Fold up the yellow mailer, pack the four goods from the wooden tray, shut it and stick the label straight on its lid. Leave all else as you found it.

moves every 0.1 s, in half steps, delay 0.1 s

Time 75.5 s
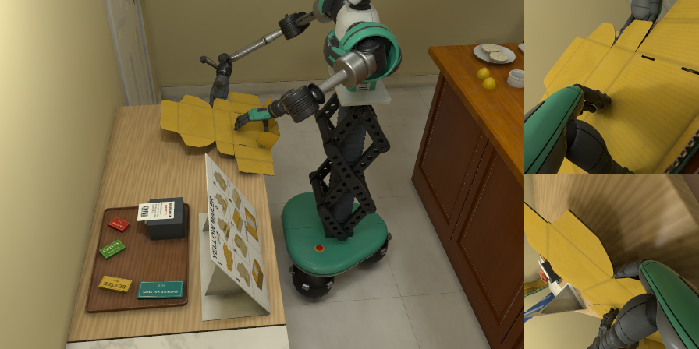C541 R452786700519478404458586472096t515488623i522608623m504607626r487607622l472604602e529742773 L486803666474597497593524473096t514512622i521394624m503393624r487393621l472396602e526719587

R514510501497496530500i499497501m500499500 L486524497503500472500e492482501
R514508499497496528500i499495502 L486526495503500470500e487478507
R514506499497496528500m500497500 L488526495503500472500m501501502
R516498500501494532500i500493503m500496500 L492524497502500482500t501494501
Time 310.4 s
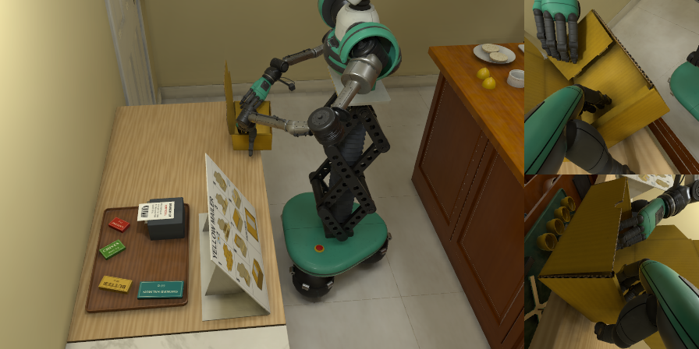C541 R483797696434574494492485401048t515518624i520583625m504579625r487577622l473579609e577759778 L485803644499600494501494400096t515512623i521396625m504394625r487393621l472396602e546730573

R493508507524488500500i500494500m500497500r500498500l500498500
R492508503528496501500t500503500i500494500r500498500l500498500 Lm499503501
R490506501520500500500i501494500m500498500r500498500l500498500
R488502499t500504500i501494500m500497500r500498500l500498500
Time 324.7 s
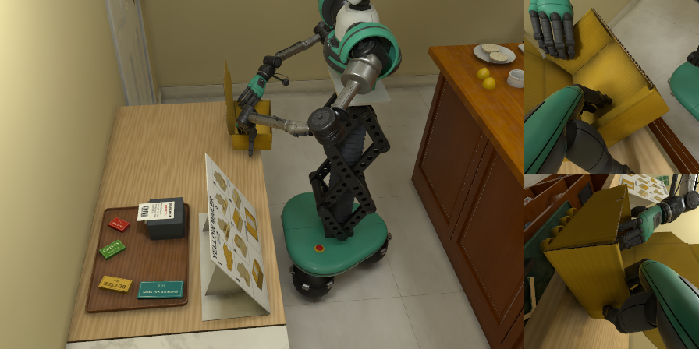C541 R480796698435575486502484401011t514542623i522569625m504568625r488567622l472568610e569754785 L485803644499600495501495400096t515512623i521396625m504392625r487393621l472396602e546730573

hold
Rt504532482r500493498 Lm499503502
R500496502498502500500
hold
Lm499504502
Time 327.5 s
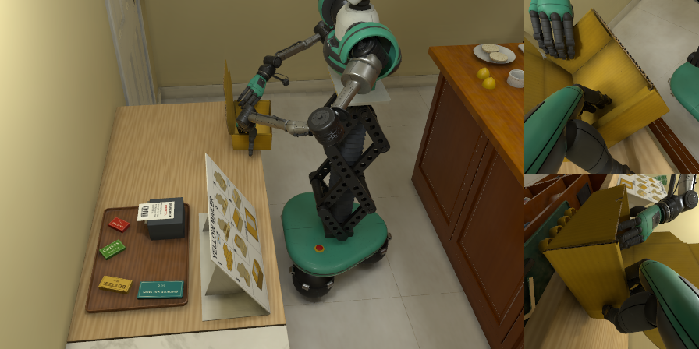C541 R480796699435575486502483401010t515542623i522568624m505568625r488567621l472568610e569753785 L485803644499600495501495400096t515512623i521396625m504393625r487393621l472396602e546730573

hold
hold
hold
hold
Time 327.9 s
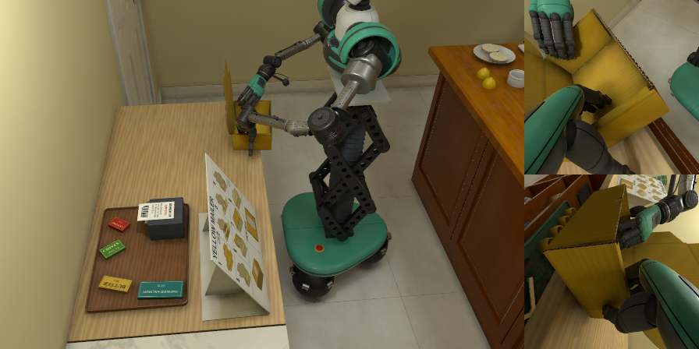C541 R480796699435575486502483401010t515543623i522568624m505568625r488567621l472568610e569753785 L485803644499600495501495400096t515512623i521396625m504393625r487393621l472396602e546730573

hold
Lm500507502
Rt506530483i498485495
hold
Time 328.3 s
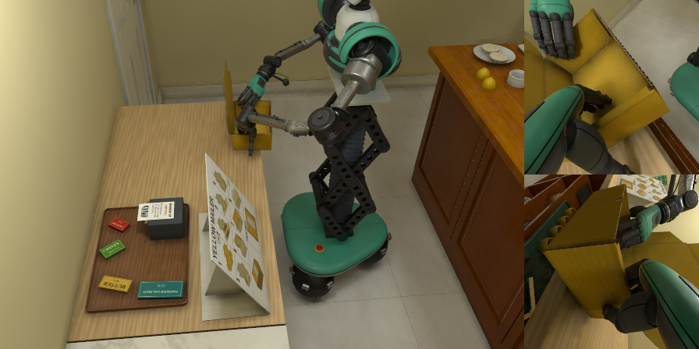C541 R480796699435575486502483401010t515543623i522567624m505567625r488567621l472568610e569753785 L485803644499600495501495400096t515512623i521396625m504393625r487393621l472396602e546730573

hold
Rt506531483i500484495m500485494l501499500
hold
hold
hold
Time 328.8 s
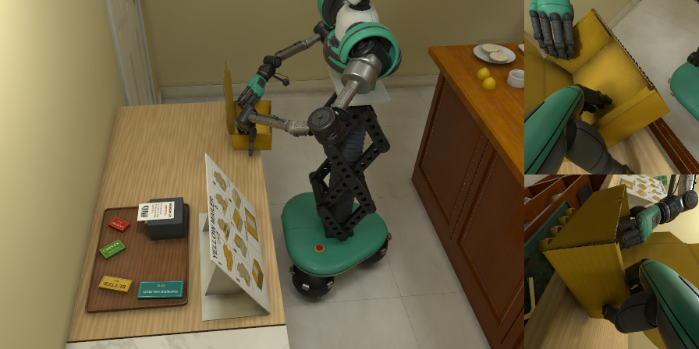C541 R480796699435575486502483401010t515542623i521567624m504567625r488567621l473567610e569753785 L485803644499600495501495400096t515512623i521396625m504393625r487393621l472396602e546730573

hold
hold
Lm499507503
hold
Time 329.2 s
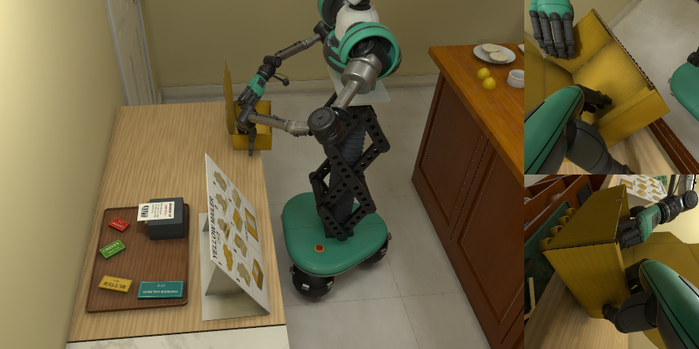C541 R480796699435575486502483401009t515543623i521567624m504567625r488567621l473567610e569753785 L485803644499600495501495400096t515512623i521396625m504394625r487393621l472396602e546730573

hold
hold
hold
R498500498504500500500t503520491i499491497m500491496r500495498
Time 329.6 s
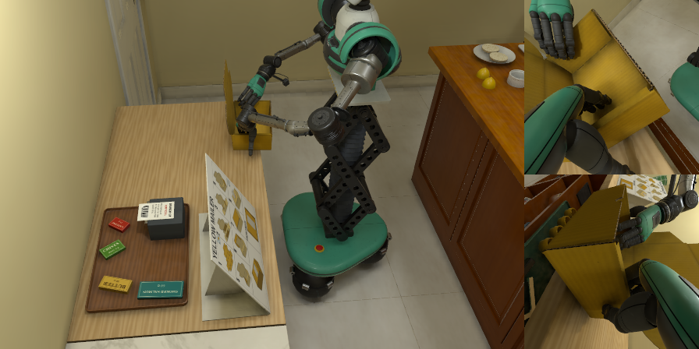C541 R480796699435575486502483401009t515543623i521566624m504567625r488567621l473567610e569753785 L485803644498600495501495400096t515512623i521396625m504394626r487393621l472396602e546730573

R499502494510500501500t500503499i500498500m500498500r500499500
R501504492514502499500t500499500i500501500m500501500r500501500l500501500
R501504490516502499500t500501499m500501500 Lm500506501
R501508490516500499500t500501499i500501500m500502500r500502500l500502500
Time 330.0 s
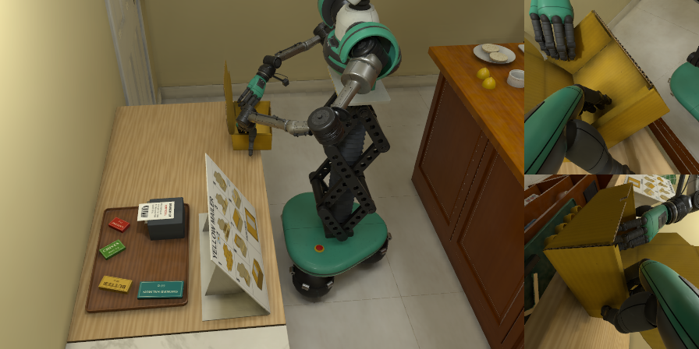C541 R480797698435575491502490401012t516540624i521567624m504566625r488566621l473567610e569755783 L485803644499600495501495400096t515512623i521396625m504394626r487393621l472396602e546730573

R499508490514500499500t500497500i500500501m500498500r500498501l500497500
R499506494506500499500i500499501m500496500r500496501l500495500
R500502496496500500500t500498501i500498501r500496500
R500502500492500499500t500499500i500496500m500496500r500494500l500494500 Lm501505502
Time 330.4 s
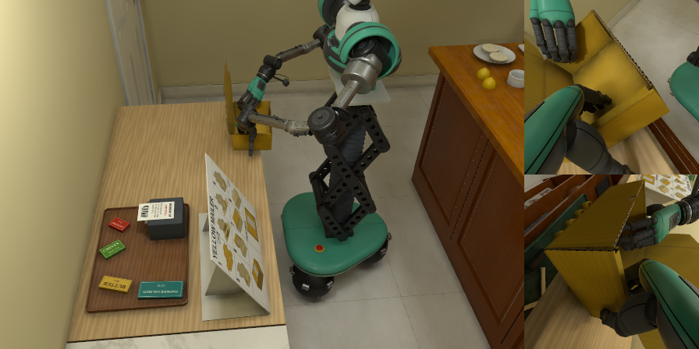C541 R479797697434575498502499400017t515535624i521567625m504566625r488566622l473565610e569758779 L485803644499600494501494400096t515512623i521396625m503394625r487393621l472396602e546730573

R500500502490500499500i500495500m500496501r500494500l500494500
R500498504490500499500i500495500m500496501l500494500
R500498504492500499500i500495500m500498500r500494500l500494500
R498498504494500499500t500501500i500499500r500498499l500499500
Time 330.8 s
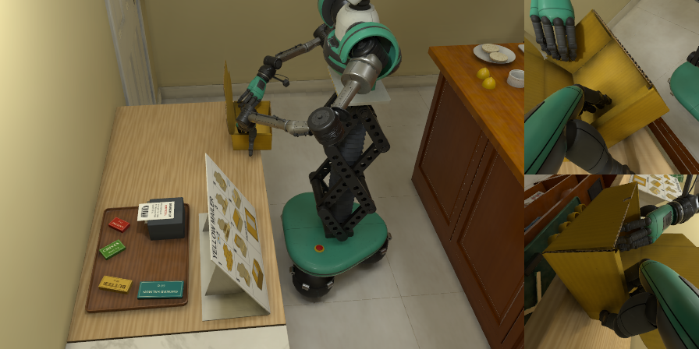C541 R480797697435575493502492400014t515533624i521563626m504562626r488560622l473558610e569756781 L485803644499600494501494400096t515512623i521396625m504393625r487393621l472396602e546730573

R497498506494500499500t502516495i500492497m500495497r500495498l500502500
Rt504531486i499484493m500491496r501493497
Rt505539478i499478490m500487494r501492497 Lm500507502
Rt505537479r501491496
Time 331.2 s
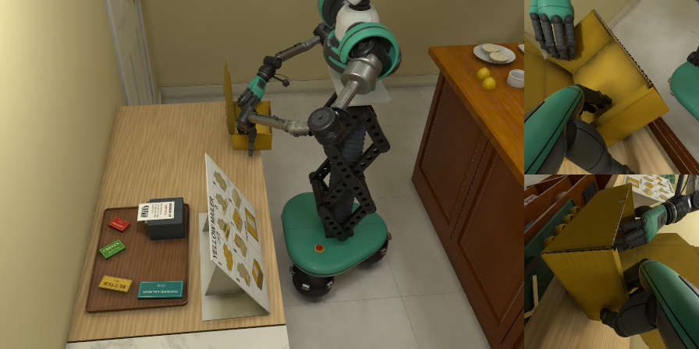C541 R480797697435575490502488401010t515536624i521561625m504561625r487560623l473558610e569755783 L485803644499600495501495400096t515512623i521396625m504393625r487393621l472396602e546730573

Rm501486494l500499500
hold
Ri497479491m501487494
hold
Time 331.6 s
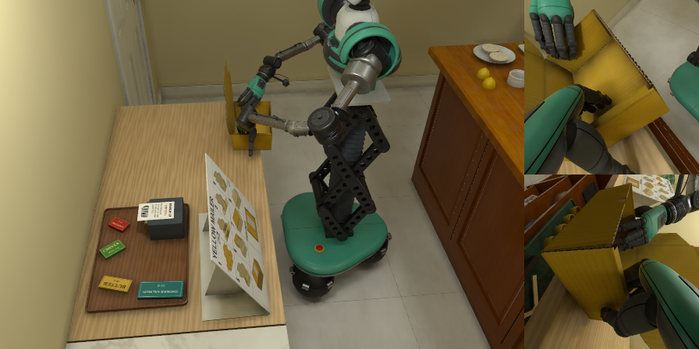C541 R480797697435575489502488401008t516538623i523560625m504561625r488560622l472558610e569755783 L485803644499600494501495400096t515512623i521396625m504393625r487393621l472396602e546730573

hold
Lm501507502
hold
hold
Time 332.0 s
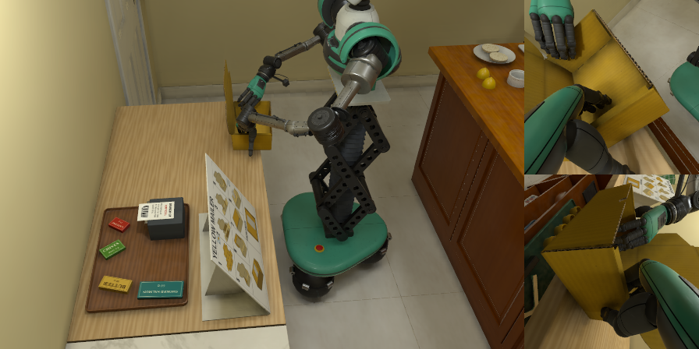C541 R480797698435575489502488401007t516538623i521560625m504560625r488560622l472557610e569755783 L485803644499600494501494400096t515512623i521396625m504393625r487393621l472396602e546730573

hold
Lm500508502
hold
hold
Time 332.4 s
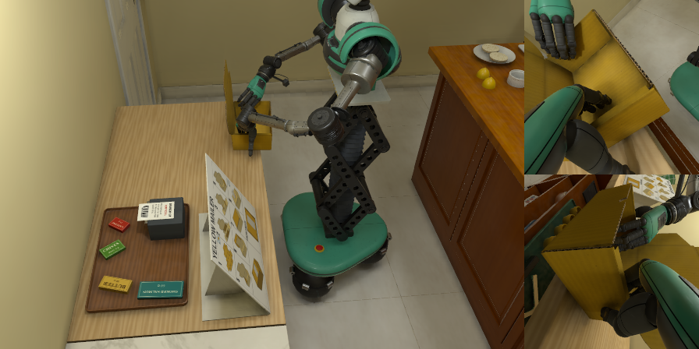C541 R480797698435575489502488401007t516538623i521560625m504560625r488560622l472557610e569755783 L485803644499600494501494400096t515512623i521396625m504393625r487393621l472396602e546730573

Rt504535480l501499499
hold
hold
Rl501498499
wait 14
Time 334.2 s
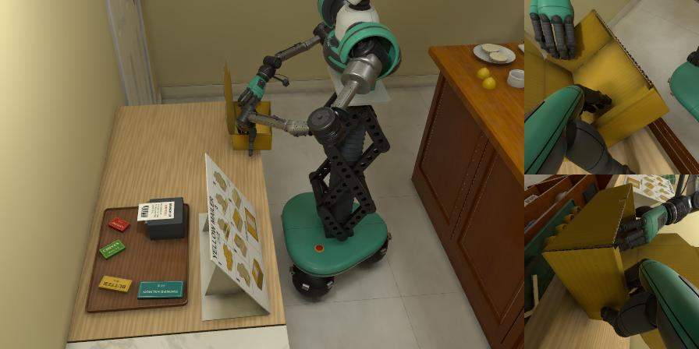C541 R480797698435575490502488401006t516538623i521559625m504560625r487560622l473556608e569755783 L485803644499600494501494400096t515512623i521396625m504393625r487393621l472396602e546730573

hold
hold
hold
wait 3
Rt503534481i499483492m500489495r501491496
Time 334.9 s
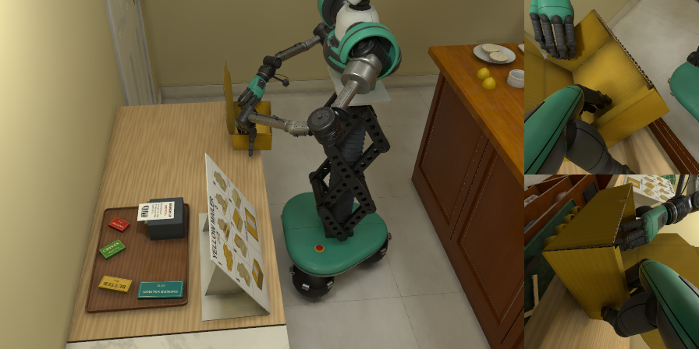C541 R480797698435575490502488401004t516539623i521557624m505559625r488560622l473556609e569755783 L485803644499600494501494400096t515512623i521396625m504394625r487393621l472396602e546730573

hold
hold
hold
hold
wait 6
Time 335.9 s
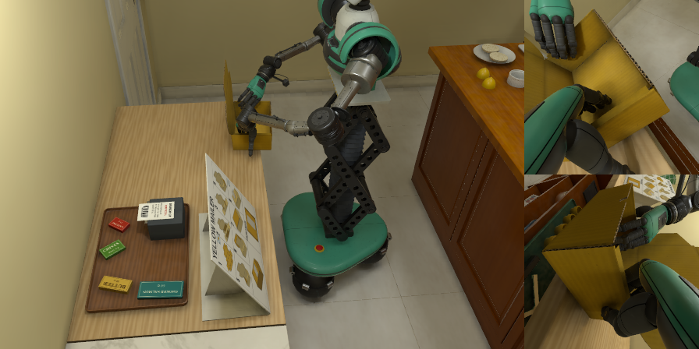C541 R480797698435575490502488401004t515539623i523557624m504558625r488560622l473556609e569755783 L485803644499600494501494400096t515512623i521396625m504394625r487393621l472396602e546730573

hold
hold
Lm500508503
hold
hold
hold
hold
Lm500508502
hold
hold
hold
Lm500508501
hold
Lm500507501
hold
hold
Lm501507502
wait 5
Lm500508503
hold
Rt504534481l502499500
hold
hold
hold
hold
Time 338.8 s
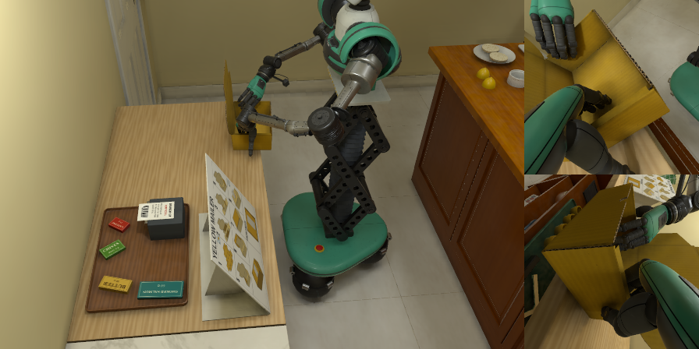C541 R480797698435575490502488401004t515539623i523557624m504559625r488560622l473557609e569755783 L485803644499600495501495400096t515512623i521396625m504394625r487393621l472396602e546730573

hold
hold
hold
hold
hold
Lm501507501
hold
hold
hold
hold
hold
hold
Lm500508502
Lm500508503
hold
hold
hold
hold
Rr501490496l502498499
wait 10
R500502500500502502500t504531484i497485494m501490496
R500508500502502504500t503525488i497488495m501492496r501491496l502499499
R500512500504502504500t502521491i497491496m501493497r501492496
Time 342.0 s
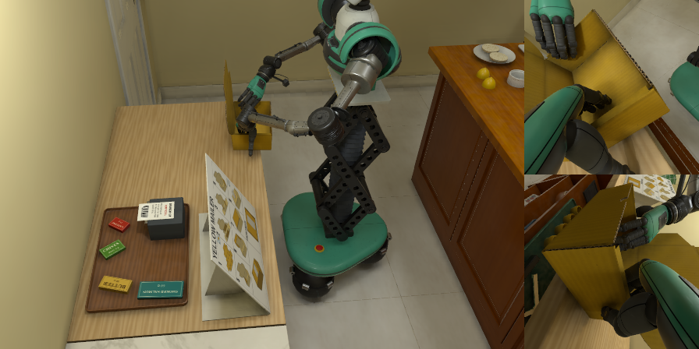C541 R480797698434575490502489401004t515539623i523557624m504558625r488560622l473556608e569755783 L485803644499600495501495400096t515512623i521396625m504394625r487393621l472396602e546730573

R500516500506502503500t502518493i498493498m500495498l502500500 Lm501507501
R498520500506500503500t502516494i499495498r501493497l501501500
R498522500504500502500t502515495i500495499m500496499r500494497
R498526500504502500500t502513495i500496498r500495498
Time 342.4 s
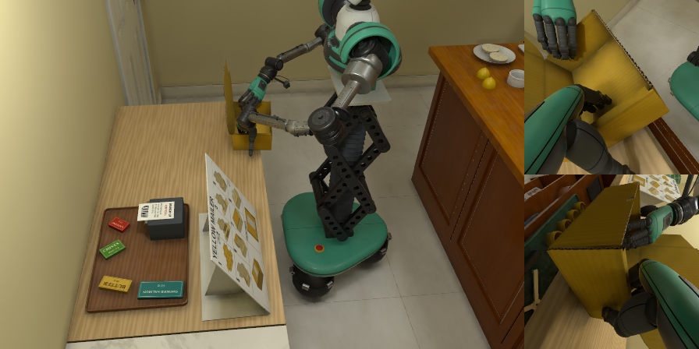C541 R480798698431572493502492400004t514539623i520558624m505559625r488559621l473557608e571756782 L486803644498600494501494400096t515512623i521396625m504394625r487393621l472396602e546730573

R498530500506502501500t503513496i500496499 Lm501507502
R500528500506500501500r501496499
R500528500506500501500t505512496i500497499m500497498l502499500
R500526500504502500500
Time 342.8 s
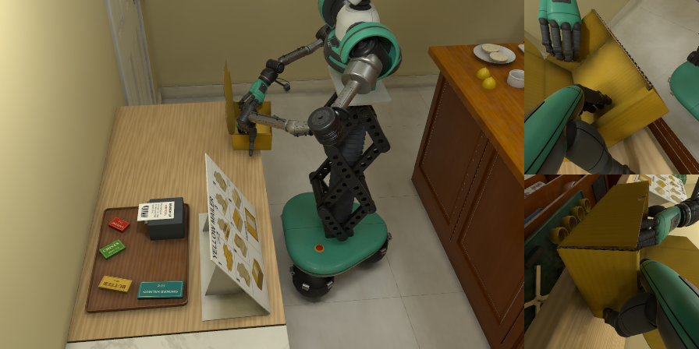C541 R480800697429570495502495400005t512538623i520558624m505558625r488559621l472559609e572757780 L486804644498600494501494400096t515512623i521396625m504394625r487393621l472396602e546731573

R502526500504502500500
R502530500506500503500t506512496m500497499r500497499l500498500
R502532500508500503500t504514495i501495498r499500500l499501500 Lm502507503
R502532500l499501500
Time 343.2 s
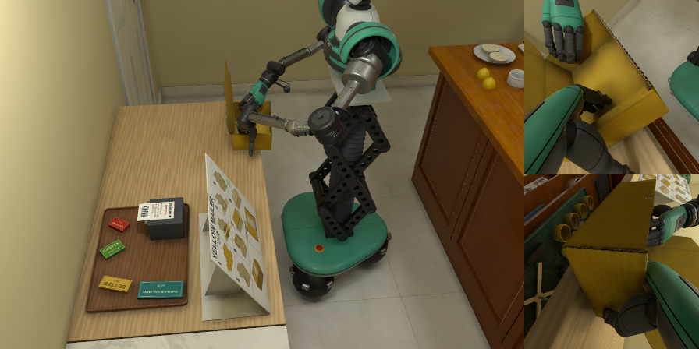C541 R479801697427569497501498400005t512538623i520558624m505558624r488558621l473559609e573758779 L486803644498600494501494400096t515512623i521396625m503393625r487393621l472396602e546730573

R502532502l500500501
Rt505513495
Rl500499500
Rl500498499
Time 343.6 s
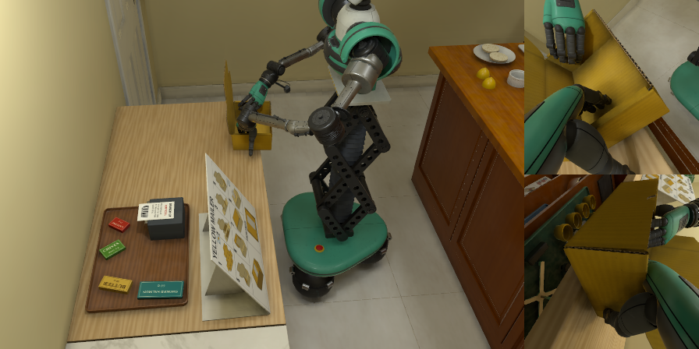C541 R479802697428569499501499400005t512538623i521558624m505558625r487559621l472559610e573759778 L485803644498600494501494400096t515512623i521396625m504393626r487393621l472396602e546730573

hold
hold
hold
Lm502508501
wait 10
Lm502508502
hold
hold
hold
hold
Lm501508503
hold
hold
hold
hold
Lm502507502
hold
hold
Lm502507501
hold
hold
hold
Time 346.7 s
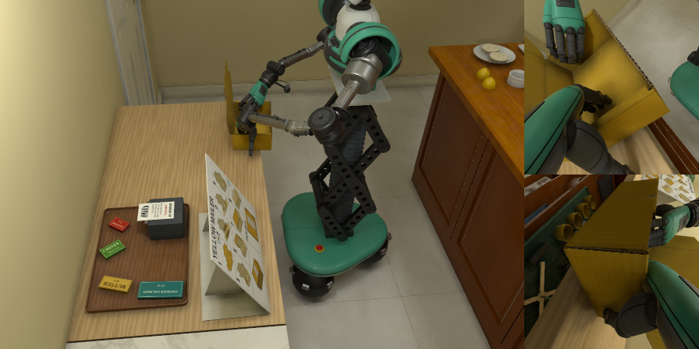C541 R479802697428570499501499400005t512538623i521558624m505558625r487559621l472558609e573759778 L485803644498600494501494400096t515512623i521396625m504393625r487393621l472396602e546730573

hold
hold
hold
hold
hold
hold
hold
Lm501508502
hold
hold
hold
hold
Lm502508502
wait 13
Lm502508503
hold
hold
hold
hold
hold
Lm501508501
hold
hold
hold
hold
R502526502t505515495i500494499m500496499 L501498494
R502520502t505517494i500493498r500499500 L501482494494500499500t500496502i500503501m501507501r500504500l500502501
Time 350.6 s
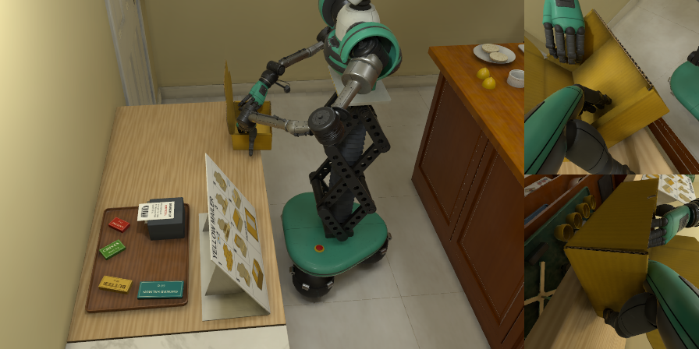C541 R479802697428570499501499400005t512538623i521558624m505558625r487559621l472558609e573759778 L486803644499600494501494400096t515512623i521396625m504394625r487393621l472396602e546730573

R502516502 L496476496497500508500t500493503i500502501m500499500r500505500l500503502
R502510502t505518493m500495498 L494478497498502518500t500492502m499499499r500503500l500501501
R502506502i499492497r500498500e511504495 L494488497500502526500i500506500m499502499r500506500l500504502
R502502500 L494494497503502530500t500494500i500506500m500508499r500508500l500508504e528486477
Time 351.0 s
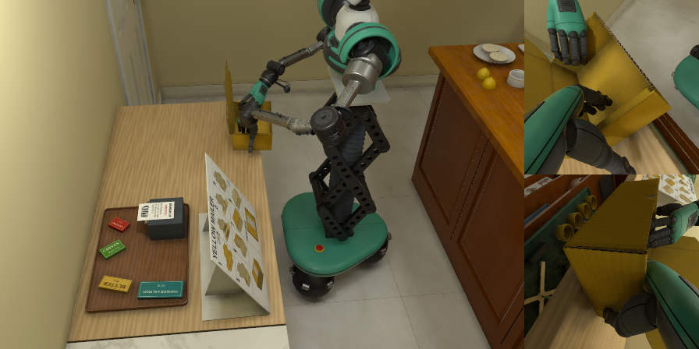C541 R479801698428569499501500400005t512539623i521558624m504558625r487559621l472558609e573759778 L485799643490599492501492400093t515506625i521398626m504398626r487398621l472398604e548728570

R502498500 L494498497505502533500t500492500i500510500m500511500r500513500l500511505
R500494500 L494498497503500534500i500510500m500512500r500513500l500511503
R500494500 L496500498503500534500i500511500m500512500r500513500l500512502
Rr501497499 L496500498503502534500t500497498i500510500m500512500r500512500l500511500
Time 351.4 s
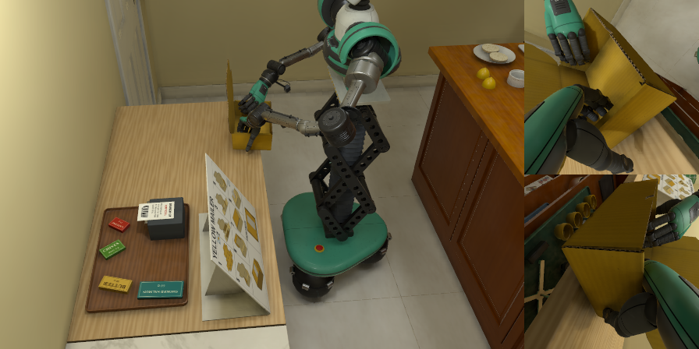C541 R479801698427569499501500400005t512538623i520558624m504558625r487559622l472558609e574759778 L483798642466594495502495400070t515496626i521411626m504411625r487413621l473413609e554726566

L494502495505502533500t500493499i500510500m500512500r500512500l500511500
L494504497505502533500t500491500i500511500m500512500r500512500l500510500
L494506495503502532500t500489500i500512500m500512500r500512500l500511500
L496508498503502530500t500489500i500513500m500511500r500505500l500504500
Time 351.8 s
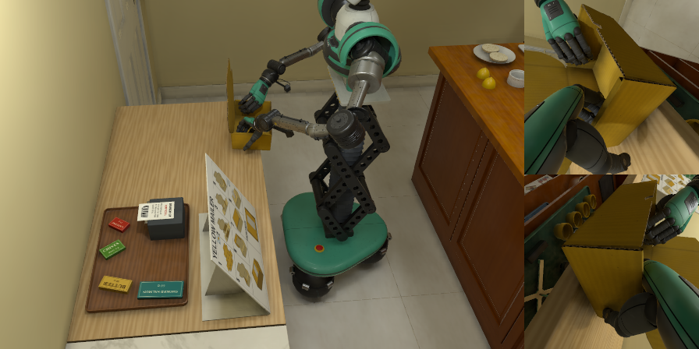C541 R480800698427568499501500400005t512538623i520558624m504558625r488558621l472558609e574759778 L481798642445583498502499400049t515489625i521424626m504427625r487428621l473427610e560726563

L498506498502500518500t500489500i500507500m500505500r500505500l500504500
Lt500489500i500505500m500503500l500502500
L500500500500500502500t500498499i500503499m500502499
Lt501494498i500508498m500505499r500506500l500506500
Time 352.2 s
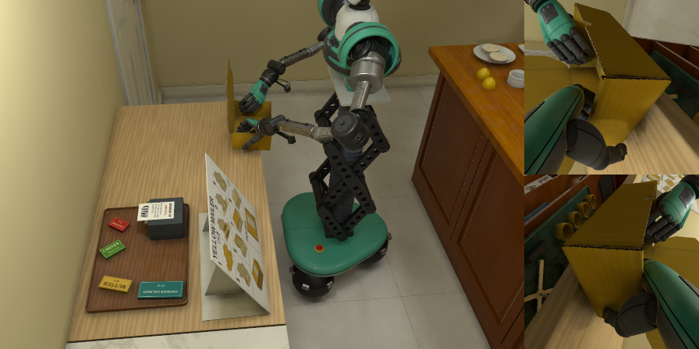C541 R480800698427568499501500400005t512538623i520558624m504558625r488558621l472558609e574759778 L480799642436576499502500400027t515476625i521434626m504434625r487434621l473432609e564728562

Lt500496500i500506500m500505500r500504500
Lt500491501r500504500
L500500500t500498500i500500499m500499500r500503500l500503500
Rt503517494i500492497r500498499 Lt501492498i500504498m500500499
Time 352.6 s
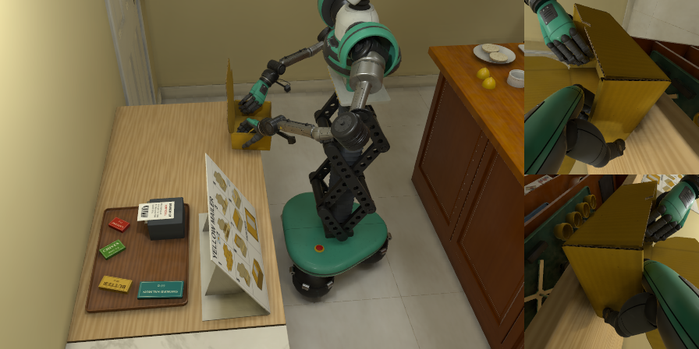C541 R480800697427568499501500400005t513539623i520558624m504558625r488558621l472558609e574759778 L480799642435576499501500400016t515470625i521439626m504439625r487439622l473437610e564728562

Lt502487495i499507497m500503498
Lt501486495i499508497r501503499
Lt501487495i499511497m500507498l500502500
Lt501490497i500510497r500503499l500504500
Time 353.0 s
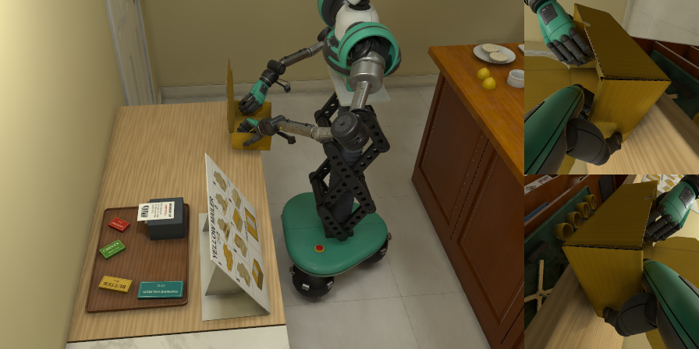C541 R480800697427568499501500400005t512539623i521558625m504558625r488559621l472558609e574759778 L480799642435576499501500400006t516462621i520441624m504440624r488440622l473439610e564728563

Lm500505499
Lt501489496i500510497m500505499l500504500
Lt501487496i500511497m500506499l500502499
Ll501502499
Lt501486495i499511496l501502499
hold
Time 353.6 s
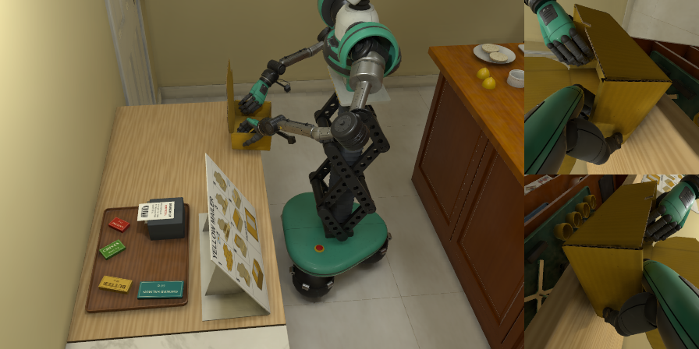C541 R480800697427568499502500400005t512539623i521559625m504559625r488559621l472558609e574759778 L480799642435576499501500400005t516463623i521443625m504442625r487442621l473443609e564728563

Lt501485495i499512496m501506498l500501500
hold
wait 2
R500496502 L498496498
R498490500t502517494l499499500 L498490498
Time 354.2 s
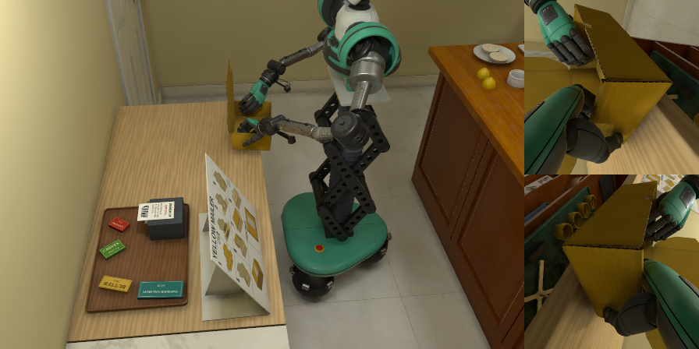C541 R480800697427568499501500400005t512539623i521559625m504559625r488559621l472558609e574759778 L480799642435576499501500400005t516463623i522443626m504443626r487442621l472442610e564728563

R494486495 L497486494
R491484489 L493486485500498500500
R482488478500498500500 L484490474
R471492465498496500500 L477492462500496500500t501484493m500507496
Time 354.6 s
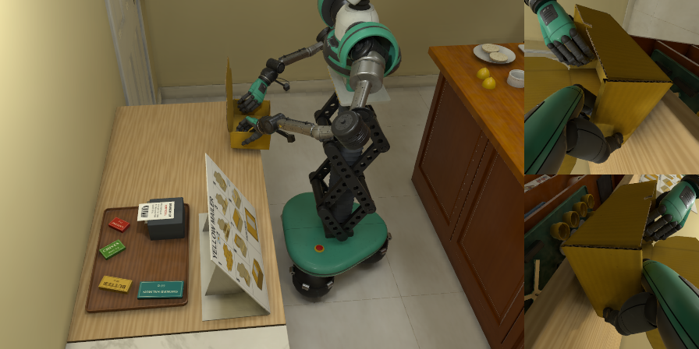C541 R478798696427568499502501400004t512539623i521559625m504559625r488559621l472558609e573759777 L479796640435576499502500400005t516463623i522443626m504443626r487442621l472443610e564726562

R460496454498494500500 L470496451500494500500
R455498448500494500500 L465498444500494500500
R453500443500494500500 L461500440500494500500
R453500443498494500500 L463502440500492500500
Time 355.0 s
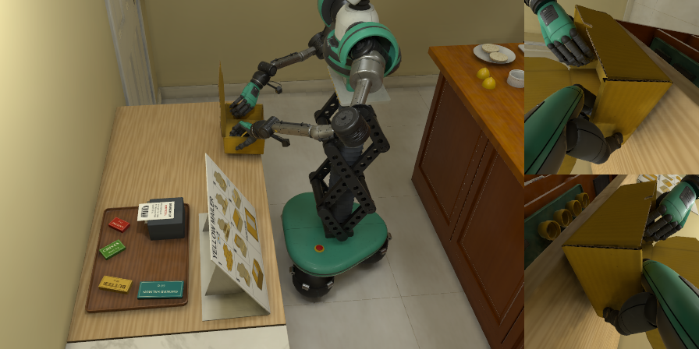C541 R470797686427568496506501400004t512539623i521559625m504559625r488559621l472558609e563763770 L472795630435576497505500400005t516463623i522443626m504443625r487442621l472443610e563722560

R460504450498496500500e456510454 L469504449
R468506461500496500500e468508459 L474506457500494500500
R477510472 L483510468m500507497r501500500
R486510483498498500500 L490510479
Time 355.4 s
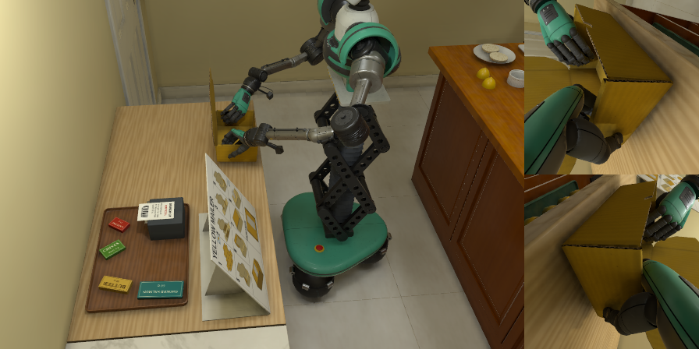C541 R462798676427568494509501400004t512539623i521559625m504559625r488559621l472559609e554765760 L466797620436577494509500400005t516463623i522444626m504443625r487442621l473443610e563722560

R493510493 L495510489
R498510500t501512495i500493498m500495498r500498499l501499500 L498508496t501488496i499509497m500505498
Rt500504498i500498499m500498499r500499500l500499500 L500504498t500496499i500503499m500502499
Rt500499500i500501500m500501500r500501500l500501500 Lt500501500i500499500m500499500r499500500l500499500
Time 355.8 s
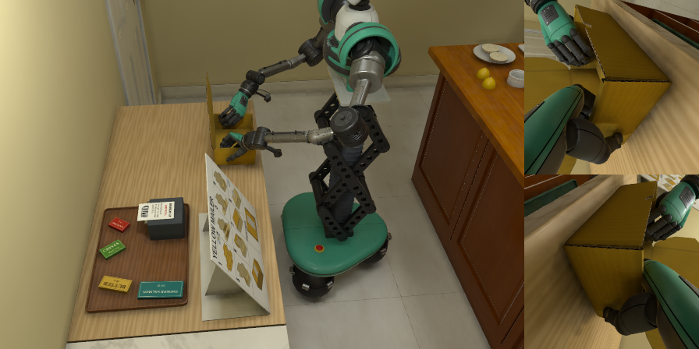C541 R460800674427568493510500400005t512539623i521559625m504559625r488559621l472559609e552765758 L465798618436576494509500400005t516463623i521443626m504443625r488441621l472442610e562723561

Rt500499500i500501500m500501500r500501500 Lt500501500i500499500r500499500l500498500
Rt500498500i500502500m500502500r500502500l500502500 L500502498t500502500i500499500m500498500r500498500l500498500
Rt500499500
Rt500498500i500502500m500502500r500502500l500503500 Lt500502500i500499499m500498499r500498500l500498500
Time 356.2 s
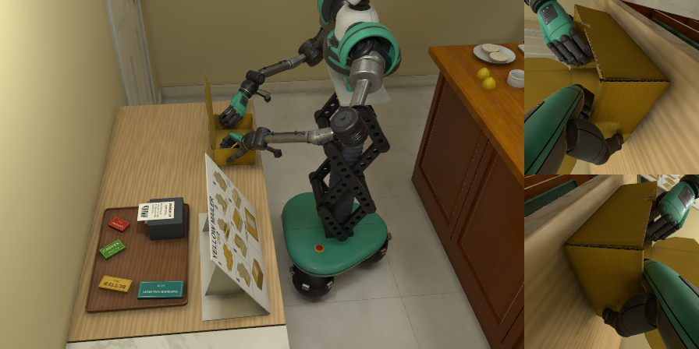C541 R460800674427568493510500400009t512537623i521562625m504561626r488561622l472561609e552765758 L465799618436577494510500400010t516465623i522441626m504440626r488440622l472440610e562723561

Rt501490501i500508500m500507500r500507500l501508500 Lt500509501i500490499m500492500r500492500l500492500
Rt502490501l501508500 Li499489499
Rt502491501l500507500 Lt499507501l500492500
Rt502496500i500500501m500501500 Li500498500
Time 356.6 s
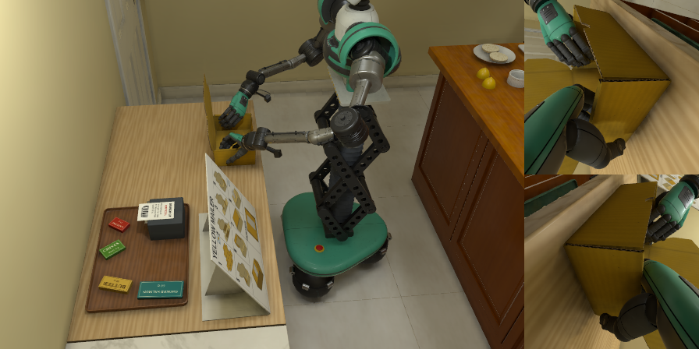C541 R460800674427568493510500400025t513528624i521569625m504568626r488568622l473568610e552765758 L465799618436576494510500400026t516472624i521431625m503433626r488432621l472433610e562723561

Ri500499500
Rt501497500i500501500m500502500r500502500l500502500 Lt500504500i500499500m501497499r500497500l500496499
Rt500492500i500506500m500507500r500507500l500507500 Lt500507500i500494500m501493499r500493500l500492500
Rt500493500 Lt500507500m500494500l500493500
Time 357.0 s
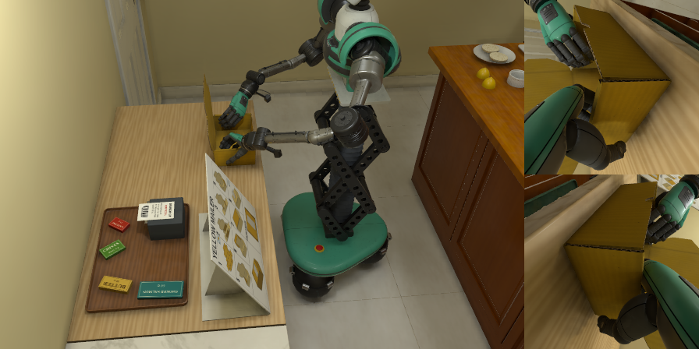C541 R460801674427568493510500400030t515525624i521569625m504569626r487569622l473571610e552765758 L465799618436576494510500400031t515476624i521430625m504430625r488430622l473428609e562723561

hold
Ri500502500
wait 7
R502498500 L502498500
L504496502
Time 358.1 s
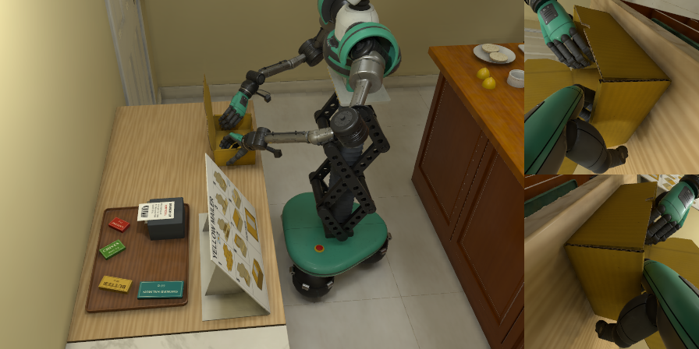C541 R460801674427568493510500400041t515519624i521575626m504575626r487575622l473577610e552765758 L465799618436576494510500400042t515481624i521425625m504425625r488425622l473422610e562723561

R502500500
L500500500
hold
E502499
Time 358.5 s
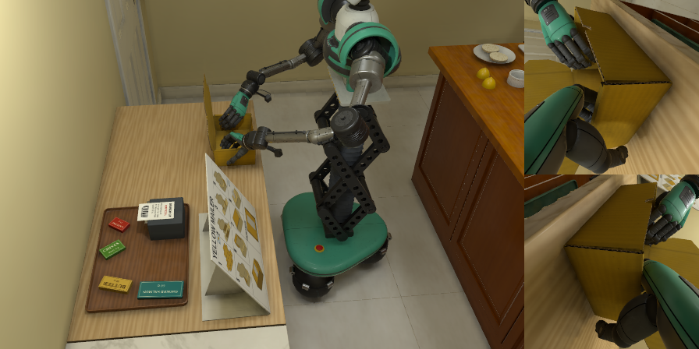C541 R460800674427568493510500400041t515519624i521575626m504575626r487575622l473577610e552765758 L465798618436576494510500400042t515481624i521425625m504425625r488425622l473422610e563723561

E516498
E543495
E577492
E608489
